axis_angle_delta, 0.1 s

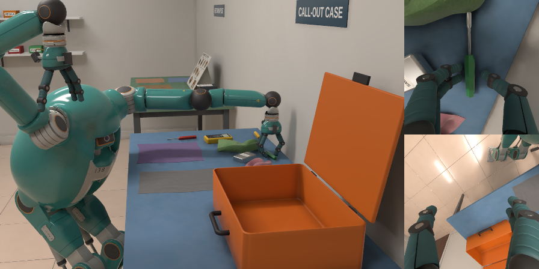R 306 -426 1181, 0 0 -100, 0 100 0, 126, tips 0 -75 146, 12 74 147, -12 74 147. L 688 425 817, 0 -1 -100, 80 60 -1, 34, tips 0 26 145, 12 -25 146, -12 -25 146. Base. Camera 1117 -1382 1419, -37 89 -27, 92 38 -1

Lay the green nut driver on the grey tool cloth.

right position: 0.0 0.0 0.0
left position: 0.0 0.0 0.0; rotation: 0.80 0.60 0.03 0.1; gripper: 2.9; thumb: 0.0 -0.3 0.0; index: 0.0 0.4 0.0; middle: 0.0 0.3 0.0
base: 0.0 0.0 0.0
